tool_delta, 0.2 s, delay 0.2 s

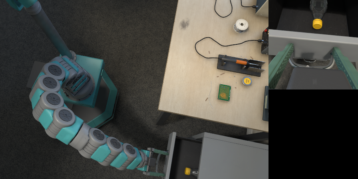R 119 1144 -45, 72 68 -15, -20 0 -98, 80. Camera 1803, -1 97 25, 100 1 0

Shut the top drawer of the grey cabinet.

R554500560500503501501
